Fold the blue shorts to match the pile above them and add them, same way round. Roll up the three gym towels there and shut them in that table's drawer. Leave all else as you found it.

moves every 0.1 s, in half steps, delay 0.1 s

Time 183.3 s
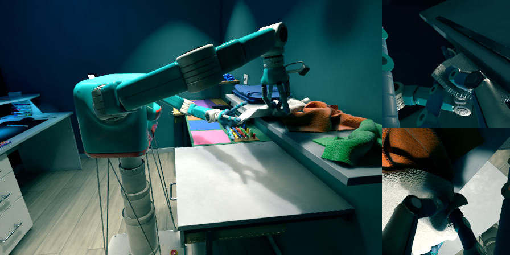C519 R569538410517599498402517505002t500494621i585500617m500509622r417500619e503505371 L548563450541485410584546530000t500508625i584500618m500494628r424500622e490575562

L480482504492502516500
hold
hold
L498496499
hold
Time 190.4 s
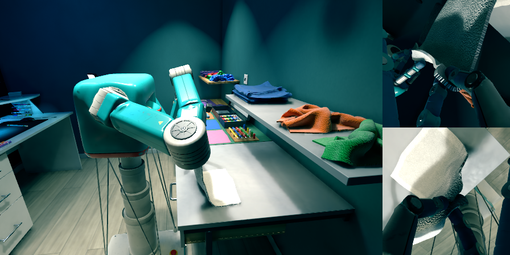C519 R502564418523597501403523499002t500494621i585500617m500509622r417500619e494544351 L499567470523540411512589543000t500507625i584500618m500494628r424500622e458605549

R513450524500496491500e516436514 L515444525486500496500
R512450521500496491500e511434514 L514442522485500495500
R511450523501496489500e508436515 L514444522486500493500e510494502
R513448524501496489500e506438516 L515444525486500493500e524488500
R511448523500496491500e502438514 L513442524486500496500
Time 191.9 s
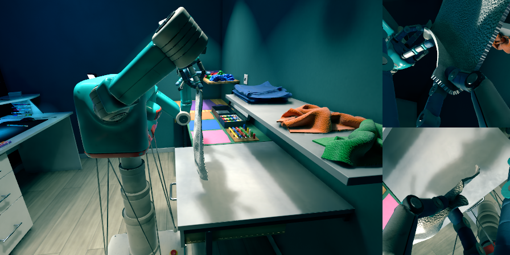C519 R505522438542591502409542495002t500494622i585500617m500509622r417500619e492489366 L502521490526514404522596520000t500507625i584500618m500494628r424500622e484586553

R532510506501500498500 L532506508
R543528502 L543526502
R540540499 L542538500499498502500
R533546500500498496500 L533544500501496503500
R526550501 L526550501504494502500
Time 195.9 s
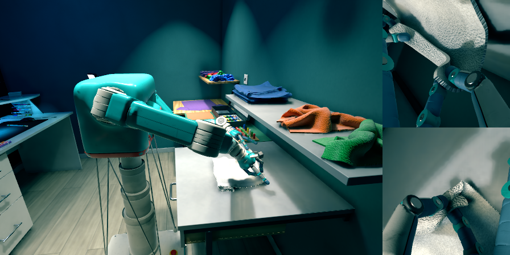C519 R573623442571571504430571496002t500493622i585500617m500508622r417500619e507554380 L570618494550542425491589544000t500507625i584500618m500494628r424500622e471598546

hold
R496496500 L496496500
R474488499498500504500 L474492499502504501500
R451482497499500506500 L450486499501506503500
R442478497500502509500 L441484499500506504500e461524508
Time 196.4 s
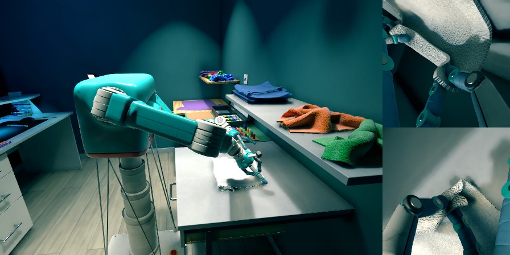C519 R569621442569572504428569496002t500493622i585500617m500508622r417500619e507553380 L567617494549544424491589545000t500507625i584500618m500494628r424500622e470599546

R439480498499502511500 L440484496500508504500e464520505
R442480497499500511500 L442484497500508504500e465516508
R442480497500500509500 L441484499499508506500e465516513
R442480497498500508500 L439484498501508507500
R441480499498500510500 L440484496502508505500
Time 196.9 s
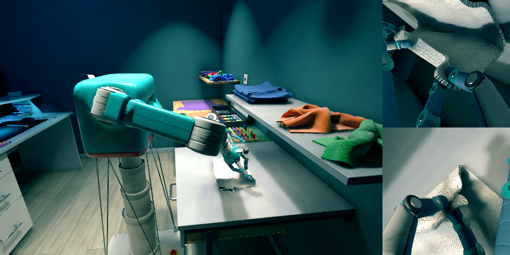C519 R553617441563578503422563496002t500493622i585500617m500508622r417500619e506550374 L550613493541546421490588546000t500507625i584500618m500494628r424500622e460605549

R444482498499500511500 L442488497500508504500
R444490498499500511500 L442492497500508504500
R442498497499500511500 L442498497500508504500
R441506499499500513500 L443502500500508504500
R441510499500500513500 L443506500502508505500
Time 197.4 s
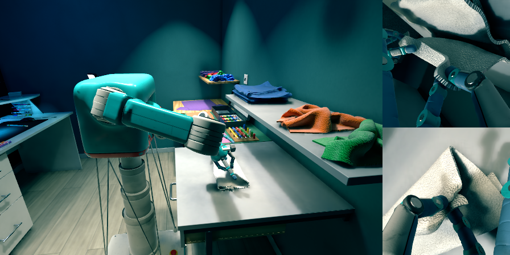C519 R537615440554584503416555496002t500493622i585500617m500508622r417500619e505548371 L534612493534549419489587548000t500507625i584500618m500494628r424500622e450608552

R441510499500500513500 L441506499502508505500
R441510499499500513500 L442506497499508506500
R439510498499500513500 L442508497499508506500
R441510499499500513500 L443508500502508505500
R444512498499500513500 L443506500502508505500
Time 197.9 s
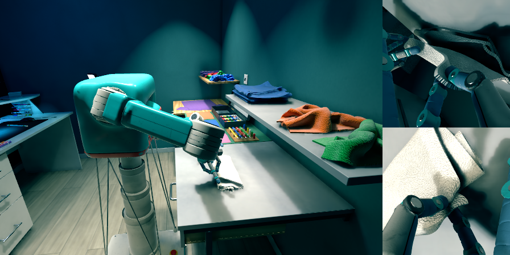C519 R521619440544590502410544496002t500494622i585500617m500509622r417500619e504551370 L519615492525551418488586549000t500507625i584500618m500494628r424500622e440611555

R443514500500500515500 L442510497500506504500e453506500
R444516498500500515500m500465467 L444516498499504502500
R444520498499500513500 L444518496
R445522499499500513500 L444522498500502500500
R447522500500500515500 L445524499
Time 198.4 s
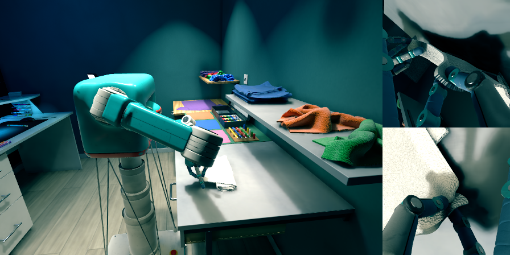C519 R505624440532595501405532495002t500494622i585500617m500509622r417500619e503556371 L503619492521552417488586550000t500507625i584500618m500494628r424500622e426612556

R451522497500500515500 L450522499
R468512498 L468512498
hold
hold
R500498500
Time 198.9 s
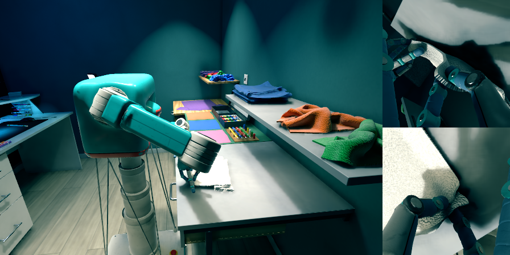C519 R497628439524597501403524495002t500494622i585500617m500509622r417500619e502560371 L495623492520552417488586550000t500507625i584500618m500494628r424500622e415611556

hold
hold
L500500500
hold
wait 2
R498494499t500521483i501500500m500468472r497500498 L496490527t500471477i502500499m500545461r498500499
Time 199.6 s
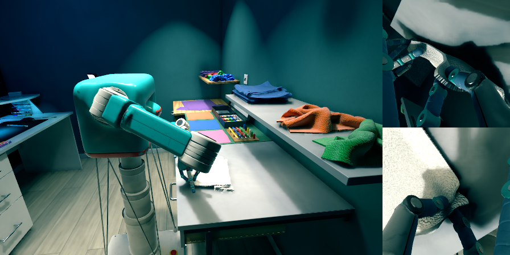C519 R497628439524597501403524495002t500494622i585500617m500509622r417500619e502560371 L495624492520552417488586550000t500507625i584500618m500494628r424500622e416611557

R498492499t500505494i505500496m500486489r496500497 L493482552t500490490i504500497m500526481r490500495
R497490501t500484500i507500494m500512499r491500494 L493478557503502499500t500514498i509500493m500501493r484500490
R496492498499502502500t500477501m500522501 L496478551505506498500t500522499m500476496r485500490
R498494495498504504500t500477502m500526503r492500494 L502474534510512493500t500523499i507500494m500469495r489500492
R498492499500504504500t500488501m500515502r495500496 L506470511515520492500t500514500i506500495m500473499r493500495
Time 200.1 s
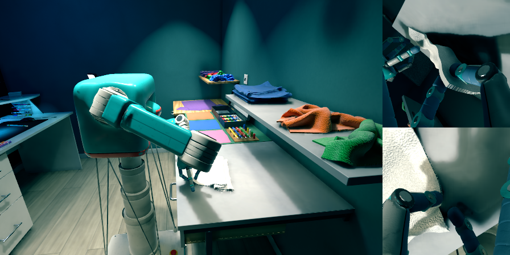C519 R496627440524597501403524496022t500481622i588500616m500516621r412500615e502559371 L494620503519553417490585552012t500519623i591500613m500493623r411500614e415609564

R500492500500504504500t500497501 L508468502518524491500t500504500m500488500r496500497
R500492500500506504500r496500497 L509468500518526491500t500499500m500498501
R498492499502506505500t500501500r496500496 L508470502518526491500
R498492499502506505500r497500497 L506470501518526491500
R498494499500504504500r497500498 L506468501518524491500
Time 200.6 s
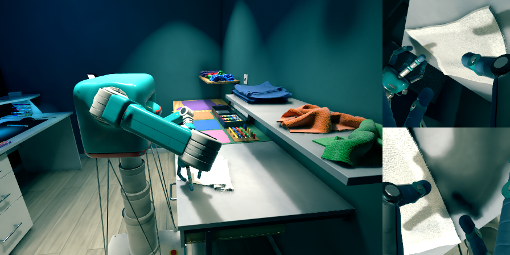C519 R496625439520598500402520501048t500469623i588500615m500531623r406500610e502558371 L496612504507565424510575565049t500531623i597500608m500469623r404500609e431607572

R500494500500504504500 L508468502518524491500
R500492500500506504500r498500498 L507472499518524489500
R500492500500506504500 L506478496518524489500
R500494500500504504500 L504490495518526491500e555476510
R500496500500504504500 L503500493518526491500e551470517
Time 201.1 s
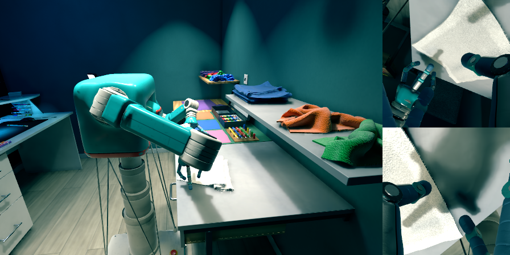C519 R496624439515599500401515505048t500470623i588500615m500531623r404500609e502558370 L497606505497577436533561572048t500531623i597500608m500470623r404500609e448601575

R502496501500504504500 L502504490518524491500e547472513
R502496501500504504500 L502504490518524491500e548470511
R503496499500504504500 L502506490518524491500e550466512
R503496499500504504500 L502506490518524491500e546470501
R500496500500504504500 L502504490518524491500e541478493
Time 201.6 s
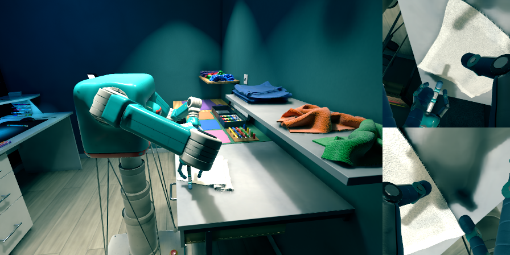C519 R497624439511599500401511509048t500470623i588500615m500531623r404500609e502557370 L498607502491587452555545571048t500531623i597500608m500470623r404500609e462593579

R500496500501504503500 L501504489516526490500e543474494
R502496501501504503500 L501504489518526491500e547466498
R502496501500504504500 L502504490518524491500e544468492
R502496501500504504500 L502506490518524489500e543468489
R502496501500506504500 L501506489518524489500e543464489
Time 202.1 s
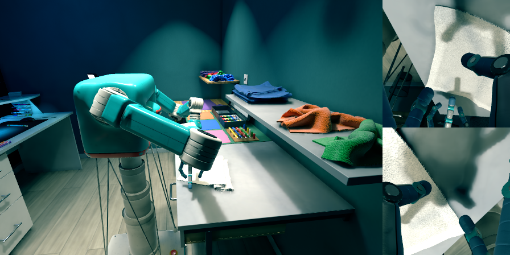C519 R497623439507600500401507513048t500470623i588500615m500531623r404500609e502557369 L499609500490595469574528561048t500531623i597500608m500470623r404500609e474585577

R503496499500506504500 L501506489518524491500e540468486
R503498499501504503500 L501512489518524491500e537472482
R505500498501504503500 L495528487518524491500e532476479
R511500496500504504500 L492542483516526490500e523490473
R513500495500504504500 L489550482516526490500
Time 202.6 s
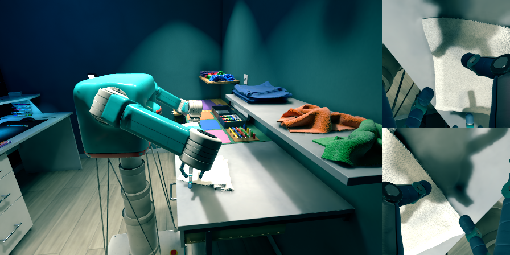C519 R498623439503600500402503518048t500470623i588500615m500531623r404500609e502557369 L500614497495599488588510545048t500531623i597500608m500470623r404500609e485576572

R511500496500504504500 L491548482516522490500
L494526489510514493500
R500498500
hold
hold
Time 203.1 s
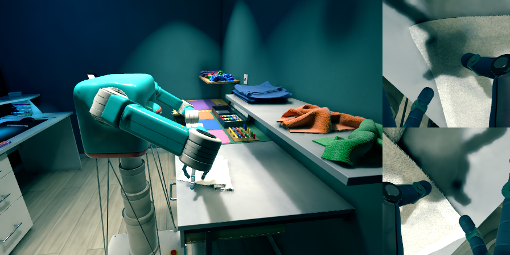C519 R501624439500600500402500520048t500470623i588500615m500531623r404500609e502556368 L498624494500600500595500531048t500531623i597500608m500470623r404500609e487578566

R484500515500512500500 L502502510500510500500
R471504528500524500500 L507506519500522500500
R468504536500528500500 L509506524500526500500
R469504534500530500500 L508504521500526500500
R467506533500530500500 L508506521500528500500
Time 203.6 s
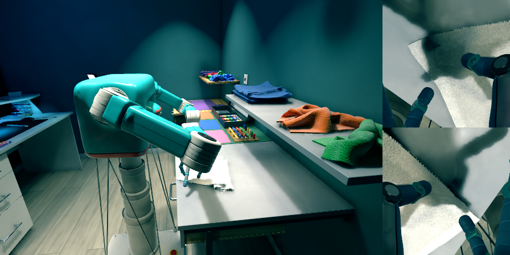C519 R495625445500600500407500537048t500470623i588500615m500531623r404500609e502560373 L500625498500600500599500516048t500531623i597500608m500470623r404500609e487576569

R468506531500526500500 L508508521500526500500
R474514528500520500500 L508514517500520500500
R481522522500514500500 L504520511500512500500
R488514512 L500514504501506498500
hold
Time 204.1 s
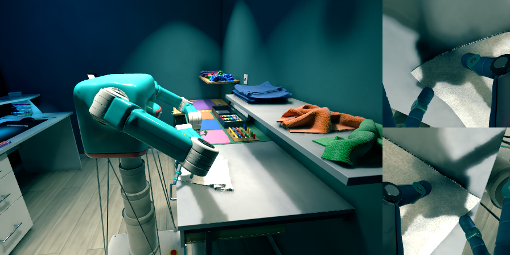C519 R489629452500600500416500554048t500470623i588500615m500531623r404500609e501568381 L502629502500600500600500498048t500531623i597500608m500470623r404500609e486574573

R500498500 L498498499500500500500
hold
hold
R502502496 L501502498
R505506494 L501506498
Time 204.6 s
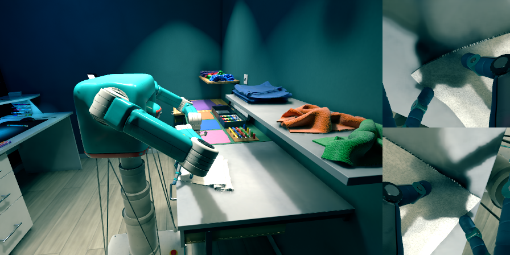C519 R489630452500600500416500554048t500470623i588500615m500531623r404500609e501569382 L502630502500600500600500497048t500531623i597500608m500470623r404500609e486574573

R504506495 L501508498
R500504500 L500506500
R497504501 L498504499
R498504499 L498504499
R500504500
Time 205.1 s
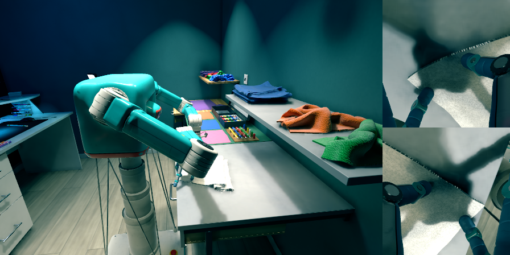C519 R489632451500600500416500554048t500470623i588500615m500531623r404500609e501570381 L502632502500600500600500497047t500530623i597500608m500470623r404500609e486575573

R500504500
R500504500m500499500 L499504502t500500501
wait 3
Rt500503501i508500493m500496501 Lt500496500m500503500
Rt500504500m500496500 Lt500495500m500504500
R498504499t500504500m500495500 Lt500494500
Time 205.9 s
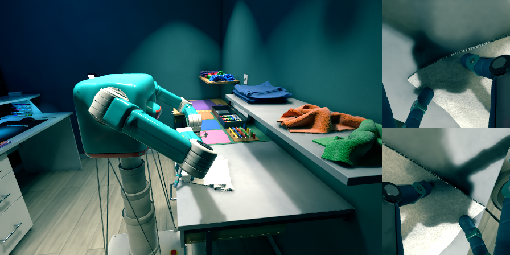C519 R490632451500600500416500554047t500470623i589500614m500530623r404500609e501570381 L502632502500600500600500497047t500530623i597500608m500470623r404500609e486575573

R498504499t500505500m500495500 Lt500495500m500504501
R498502499500502500500m500495500 L497502501t500495500m500504501
Rt500504500m500495500 L497504501t500495500m500504500
R498504499t500505500m500495500 Lt500495500m500505500
Rm500495500 Lt500495500m500505500
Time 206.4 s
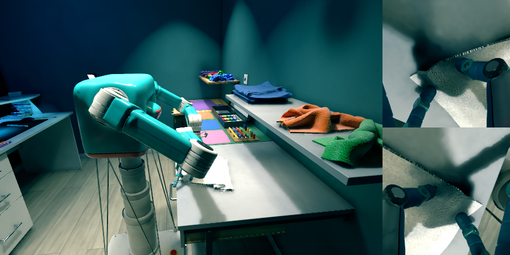C519 R490632451500600500416500555035t500476623i593500612m500524623r404500609e501570381 L502632502500600500600500497034t500522623i597500608m500474623r404500609e486575573

Rt500504500m500496500 Lt500495500
Rt500504500m500496500 Lt500495500m500504500
Rt500504500m500496500 Lt500495500m500504500
Rt500504500m500496500 Lt500495500m500504500
Rt500504500m500496500 Lt500495500m500504500
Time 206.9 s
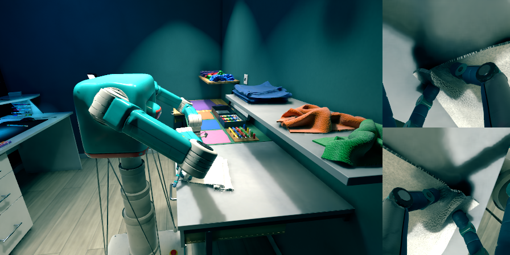C519 R490632451500600500416500555023t500482623i593500611m500519623r404500609e500570381 L502632502500600500600500497021t500514623i597500608m500480623r404500609e486575573

Rt500504501m500496501 Lt500496500m500504500
Rt500504501m500496501 Lt500496500
Rt500504500m500496500 Lt500496500m500504500
Rt500505500m500495500 Lt500496500
Rt500505500m500495500 Lt500500501m500504500
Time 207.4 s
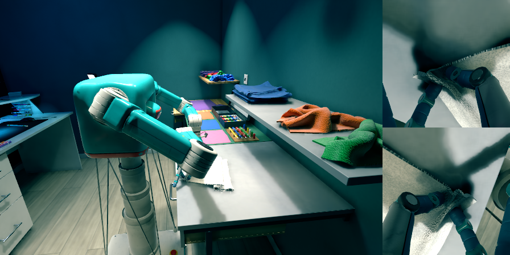C519 R489632451500600500416500555012t500489623i593500611m500513623r404500609e500570381 L502632502500600500600500497011t500508623i597500608m500484623r404500609e486575573

Rt500505500m500495500 Lt500490494i498500501m500515492r501500501
Rt500506497i503500497m500491496 Lt500479485i496500503m500530480r503500503
R499504497t500517489i501500499m500475483r504500503 Lt500473477i495500504m500537468r506500505
Rt500526480i498500501m500464469r505500504 Lt500475479i495500504m500536470r506500505
R498502499t500527478i496500503m500462465r505500504 Li495500504m500535470r506500504
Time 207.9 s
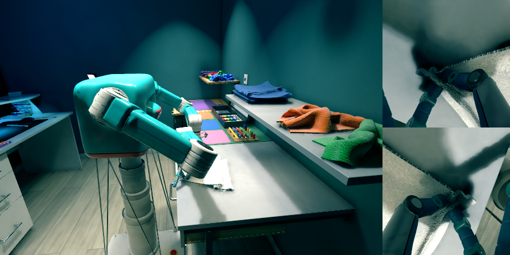C519 R490632451500600500416500555004t500493623i592500612m500510623r405500609e500570381 L502632502500600500600500497004t500504621i593500611m500487622r407500611e486575573

Ri496500503r505500504 Li495500504r505500504
R498502499i497500502r505500504 L499504502i494500504r506500504
R498504499r506500504 Li494500504r506500504
Rr506500504 Li494500504r504500502
Ri501500499r506500504 Li494500503r503500502
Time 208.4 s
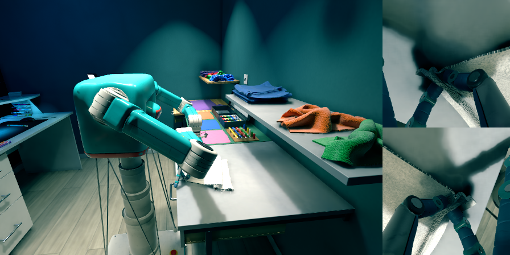C519 R490632451500600500416500555003t500494622i584500618m500510623r413500615e500570381 L502632502500600500600500497004t500504621i585500617m500487621r415500618e486575573

Rr506500503 Li495500503r503500502
Rr506500503 Li496500502r503500502
Rr505500503 Li496500502r501500500
R498504499r505500502
L499506502r501500500
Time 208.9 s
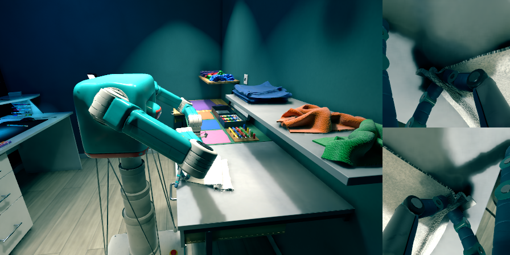C519 R489632451500600500416500555003t500494622i581500620m500510623r422500621e500570381 L502632502500600500600500497004t500504621i578500621m500487621r420500620e486575573

Li498500501r503500501
L497504501m500535471r504500502
Li499500500r504500502
hold
hold
L499504502
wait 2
R514478493499490497500 L504478497501496498500
R527452489498480495500 L511452492500492496500
R535438487498476495500 L514438489499492493500
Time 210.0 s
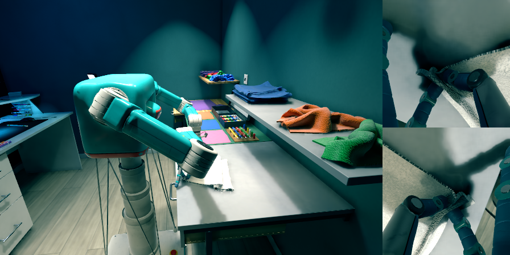C519 R491631451501600500415501552003t500494622i581500620m500510623r425500622e501569380 L503631502500600500600500498004t500504621i575500622m500487621r424500622e486575573

R532436488498476495500 L513436491499492493500
R532436488499478493500 L513436491499492493500
R532436488499478493500 L513436491501492494500
R528436487499480493500 L510436489501492494500
R524434487499484493500 L508434488499492493500e525458490
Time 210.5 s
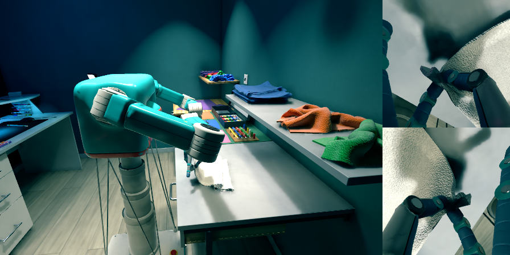C519 R500614448507600499406507533003t500494622i581500620m500510623r425500622e506554377 L507614499507600500600493506004t500504621i575500622m500487621r424500622e491568571

R519432487499488493500 L504432486500492491500e530442492
R517432488499490493500 L503430488500492491500e530434492
R518432486500492491500 L501430487501492494500e528432491
R515430487500492491500 L503430488501492494500e526428488
R515430487498492490500 L501430487500492491500e521428488
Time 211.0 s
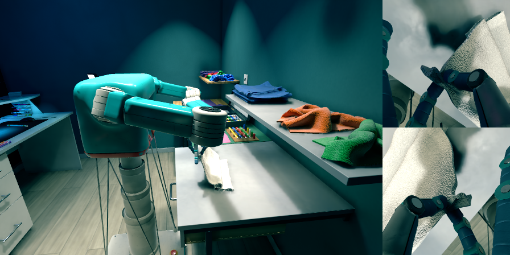C519 R506596444514599500403514522002t500494622i581500620m500509623r425500622e507541372 L509595496514599500598486513004t500505622i575500622m500488621r424500622e499552568

R515432487498494490500 L501432487500492491500e518426486
R517430488500492491500 L503432488500492491500e514424484
R516430485500492491500 L503430488500492491500e509432485
R512432488499494493500 L499430488499492493500e505428485
R507430490500494496500e497480496 L496430489501492494500e502430486
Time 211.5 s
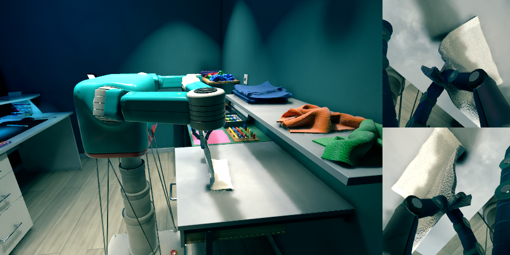C519 R511577440523597501404522514002t500493622i581500620m500509623r425500622e506528368 L510577492523597501595478520004t500505622i575500622m500488621r424500622e503532564

R496430494e493460492 L490428493501496498500e499444488
R486432498 L484428497e494440495
R480428500499500502500 L479430501499500502500e488432503
R478428501 L479428501498500504500e487440500
R478430499498500504500 L478430499e486446498
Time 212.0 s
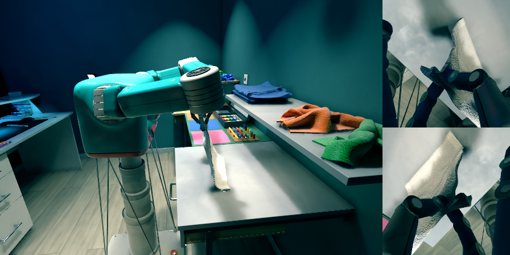C519 R510558439524597502404524512002t500493622i581500620m500509623r425500622e504516367 L507558491524597502594476523004t500505622i575500622m500488621r424500622e502514562

R480430500e488448503 L480430500501498503500e480436500
R479430501501500503500e480438500 L480428500501498503500e478440499
R476430500500500504500e479446501 L476428500500500504500e483452499
R470436499e487458505 L469436501500500504500e481456498
R462444500499498506500e480456504 L462446500499500506500e473448501
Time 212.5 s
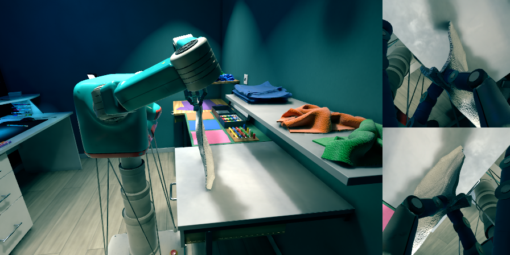C519 R504539439521598501403520512002t500494622i581500620m500509623r425500622e500502368 L501539491521598502595479523004t500505622i575500622m500488621r424500622e497498561

R450452499498500508500e473448501 L450452499498500508500e474452499
R441456499498500510500e478456501 L441456499500498509500
R438458500499500511500 L438458500499498511500
R441462499499500511500 L441460499499500511500
R440468501499500511500 L440468501499500511500
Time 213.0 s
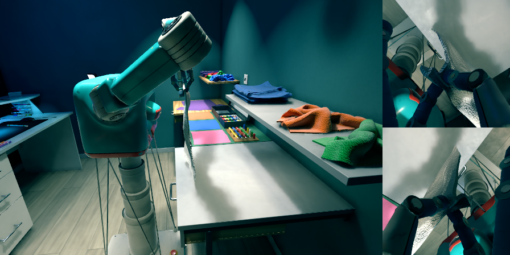C519 R490526439513599501402513512002t500494622i581500620m500509623r425500622e495490369 L487526491513599501596487523004t500505622i575500622m500488621r424500622e491487561

R436476501500500509500 L436478501499500511500
R434494500500500509500 L432494499499500511500
R436508499498500510500 L436506499500500509500
R461508499e494488504 L461506499
Re495494497
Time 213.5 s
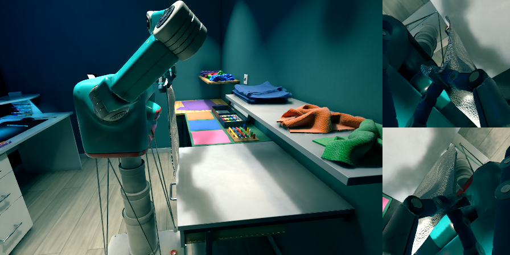C519 R473523439504600500401504512002t500494622i581500620m500509623r425500622e492485372 L470523491504600501597496523004t500504622i575500622m500487622r424500622e489482559

R498498499
hold
hold
hold
hold
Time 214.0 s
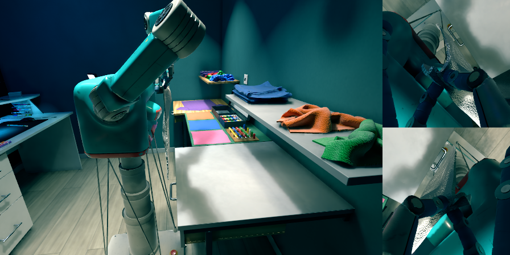C519 R471524439503600500401503512002t500494622i581500620m500509623r425500622e492484372 L468523491504600501597496523004t500504622i575500622m500487622r424500622e488482559

hold
hold
hold
hold
hold
